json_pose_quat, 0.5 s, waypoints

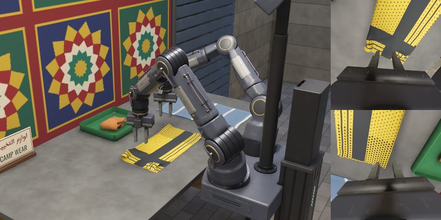R 564 -186 894, 0 0 -100, 93 38 0, 36. L 495 113 897, 0 0 -100, -94 -33 0, 36. Base. Camera -469 1388 1714, 51 -77 -39, -83 -55 1
{"right": {"position": [0.564, -0.186, 0.894], "rotation": [0.001, -0.558, -0.830, 0.002], "gripper": 0.036}, "left": {"position": [0.495, 0.113, 0.897], "rotation": [0.001, 0.816, -0.578, 0.000], "gripper": 0.036}, "base": [0.000, 0.000, 0.000]}

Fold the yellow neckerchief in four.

{"right": {"position": [0.560, -0.114, 0.896], "rotation": [0.000, -0.282, -0.959, 0.001], "gripper": 0.041}, "left": {"position": [0.407, 0.045, 0.901], "rotation": [0.002, 0.950, -0.312, -0.004], "gripper": 0.042}}
